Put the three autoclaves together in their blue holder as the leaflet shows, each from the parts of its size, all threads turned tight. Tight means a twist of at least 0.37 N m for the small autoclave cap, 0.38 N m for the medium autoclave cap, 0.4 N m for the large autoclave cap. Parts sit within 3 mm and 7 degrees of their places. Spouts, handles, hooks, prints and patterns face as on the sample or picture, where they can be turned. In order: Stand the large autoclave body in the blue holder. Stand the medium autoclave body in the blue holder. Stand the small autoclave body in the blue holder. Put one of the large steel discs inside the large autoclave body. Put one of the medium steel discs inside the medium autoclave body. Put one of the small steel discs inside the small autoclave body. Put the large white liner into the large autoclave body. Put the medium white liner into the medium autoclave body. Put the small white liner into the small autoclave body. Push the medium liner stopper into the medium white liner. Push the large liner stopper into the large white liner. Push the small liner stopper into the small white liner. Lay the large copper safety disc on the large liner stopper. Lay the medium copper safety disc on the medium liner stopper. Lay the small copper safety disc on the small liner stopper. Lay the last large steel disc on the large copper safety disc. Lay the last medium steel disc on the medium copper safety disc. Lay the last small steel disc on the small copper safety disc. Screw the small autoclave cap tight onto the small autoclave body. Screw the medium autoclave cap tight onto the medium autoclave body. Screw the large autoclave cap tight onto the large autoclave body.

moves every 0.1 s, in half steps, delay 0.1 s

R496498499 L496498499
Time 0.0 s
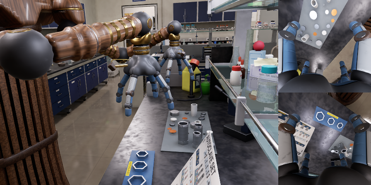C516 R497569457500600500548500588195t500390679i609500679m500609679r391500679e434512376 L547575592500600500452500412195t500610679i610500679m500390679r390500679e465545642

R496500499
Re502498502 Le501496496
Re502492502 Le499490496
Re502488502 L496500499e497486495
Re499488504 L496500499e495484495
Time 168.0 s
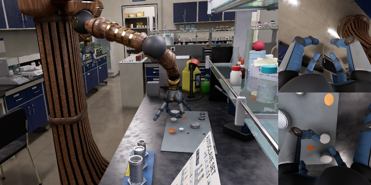C516 R547642598500600500450500587046t500467663i646500658m500533663r356500659e512524513 L378582790500600500592500461059t500540679i539500678m500461678r461500678e323551711

hold
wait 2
R496498495
hold
hold
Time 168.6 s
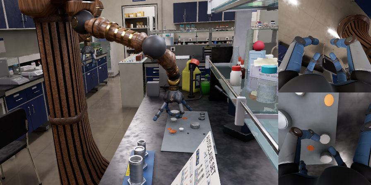C516 R547642597500600500450500586046t500467663i646500658m500533663r356500659e512524512 L378582790500600500592500461059t500540679i539500678m500461678r461500678e323551711

hold
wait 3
R496510498
R496522498e501506504
R497524500
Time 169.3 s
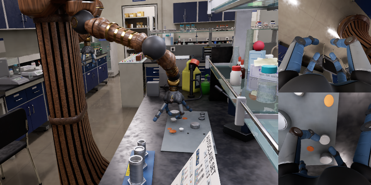C516 R546646597500600500450500586046t500467663i646500658m500533663r356500659e512524513 L378582790500600500592500461059t500540679i539500678m500461678r461500678e323551711

R498516501
R497508500
hold
hold
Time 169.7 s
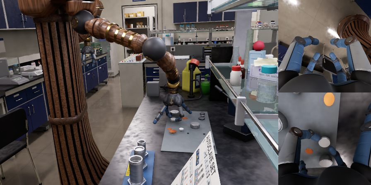C516 R546647598500600500450500586046t500467663i646500658m500533663r356500659e512526514 L378582790500600500592500461059t500540679i539500678m500461678r461500678e323551711

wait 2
R499500498t500504500m500495500r498500498
hold
Rm500495500
Rt500506500m500495500
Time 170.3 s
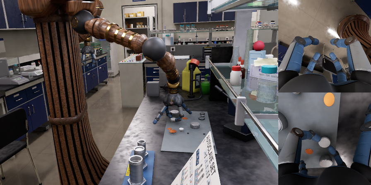C516 R547648597500600500450500586038t500471663i646500658m500529663r357500660e512526514 L378582790500600500592500461059t500540679i539500678m500461678r461500678e323551711

Rm500495500
Rt500505500m500495500
Rt500502498m500495497r498500498
Rt500503497i498500502m500494496r500500499
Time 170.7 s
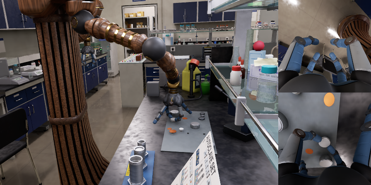C516 R547647597500600500450500586033t500474664i646500658m500527664r357500660e512526514 L378582790500600500592500461059t500540679i539500678m500461678r461500678e323551711

R499500498i496500503m500494495r501500500
R499496498t500504497i496500504r501500500
R499486498i496500504m500493495r499500499
R498474497t500506496i494500505m500491495r498500498
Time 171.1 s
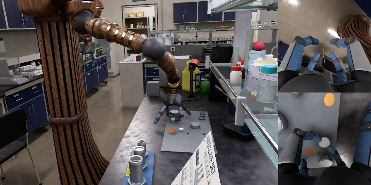C516 R547645597500600500450500586034t500473663i641500662m500527663r364500666e512525513 L378582790500600500592500461059t500540679i539500678m500461678r461500678e323551711

R492464486i496500503r498500498
R484458465t500507496m500490494r498500498
R477462440
R468472417t500508495i502500498m501488493r496500497e457464432
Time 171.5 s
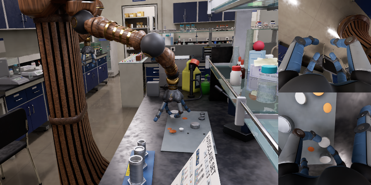C516 R543638588500600500450500586033t500474663i634500668m499527663r368500669e508519505 L378582790500600500592500461059t500540679i539500678m500461678r461500678e323551711

R462478406e448460427
R460478403t500509494i502500498m501486492r497500498e441462427
R463478403e437460429
R462478401t500510493i504500497m501485490r499500499e437454435
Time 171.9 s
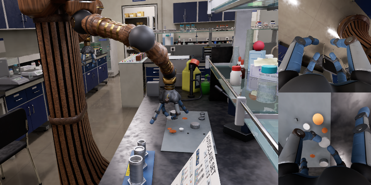C516 R535633569500600500450500586033t500474663i630500670m500527663r366500667e495510488 L378582789500600500592500461059t500540679i539500678m500461678r461500678e323551711

R461478404
R461478404t500511493i504500497m501483489r501500501
R461478404i503500498m501483488r504500503
R463478403
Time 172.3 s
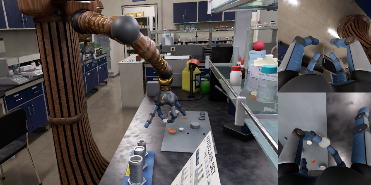C516 R527629547500600500450500586033t500474663i630500670m500527663r367500668e479501475 L378582789500600500592500461059t500540679i539500678m500461678r461500678e323551711

R461478404t500512491i502500499m501481487r502500501
R461478404e428448464
R461478404t500513491i499500501m502480486r501500500e427444469
R463478403i498500501m502479486r505500503
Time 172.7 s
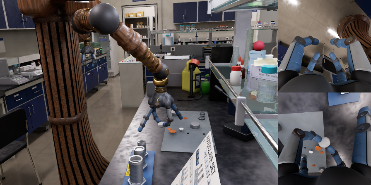C516 R519624525500600500450500586033t500474663i632500669m499527663r370500670e461490467 L378582789500600500592500461059t500540679i539500678m500461678r461500678e323552711

R463478403r507500504
R464478405r507500504
R461480404
R461482404t500514490r505500502e433458490
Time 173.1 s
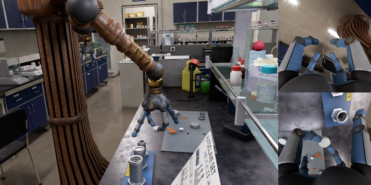C516 R510620504500600500450500586033t500474664i625500674m500527663r377500674e444480463 L378581789500600500592500461059t500540679i539500678m500461678r461500678e323552711

R461482404e435462493
R464482405r504500502e440468497
R464486405r504500502e440476497
R464486405e444482499
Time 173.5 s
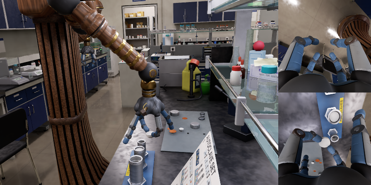C516 R502616482500600501450499586033t500474663i624500674m500527663r382500676e430473462 L378581789500600500592500461059t500540679i539500678m500461678r461500678e323551711

R463488403e446484501
R463490403e448492501
R464490405e453498500
R466492411e460506500
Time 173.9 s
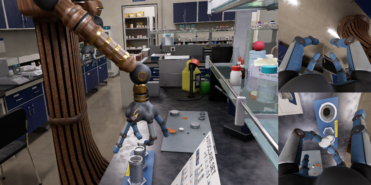C516 R494614460500600501450499586033t500474663i624500674m500527663r384500677e419472462 L377581789500600500592500461059t500540679i539500678m500461678r461500678e323551711

R470498423e466506501
R476502438e473510500
R483506458e484512499
R490510477e494508499
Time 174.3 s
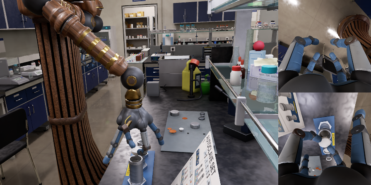C516 R488615445500600501450499586033t500474663i624500674m500527663r384500677e413475462 L377581789500600500592500461059t500540679i539500678m500461678r461500678e323551711

R496508491
R500502500
hold
hold
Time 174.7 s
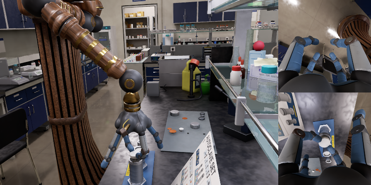C516 R487616444500600500450500586033t500474663i624500674m500527663r384500677e413475462 L377581789500600500592500461059t500540679i539500678m500461678r461500678e323551711

hold
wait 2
R504498505
hold
hold
